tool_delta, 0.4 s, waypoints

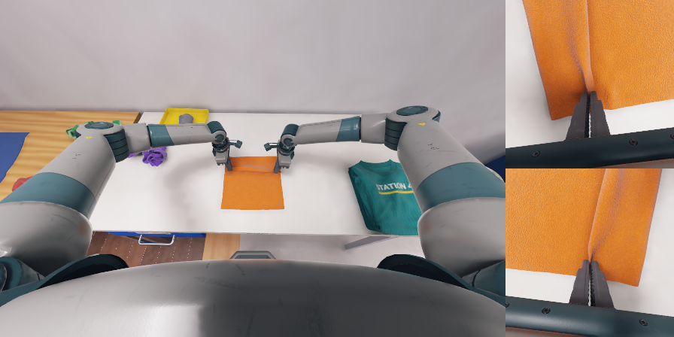R 122 742 462, -11 99 0, 1 0 100, 4. L -119 743 478, 10 99 0, -1 0 -100, 4. Base. Head 0 57. Camera 1568, 0 84 54, 100 0 0

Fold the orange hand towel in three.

R499504492510499501496 L501497490492500499496 B500500500 E500500
